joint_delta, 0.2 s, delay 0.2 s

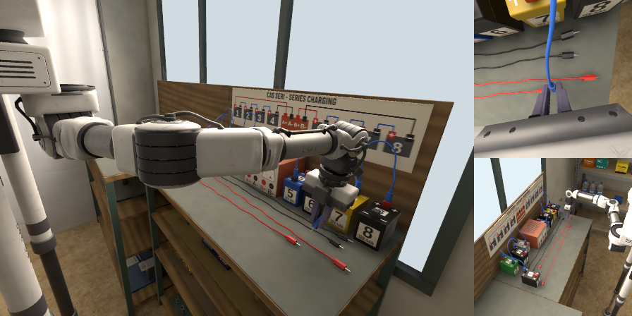R joints 78 95 -94 71 104 -89 -11, 704 -393 78, 1 13 -99, 8 -99 -13, 13. Torso joints 657. Base. Camera 236 -636 410, 59 74 -33, 79 -61 4

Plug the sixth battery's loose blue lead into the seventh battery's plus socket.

R556498569578475601543487 B500500500
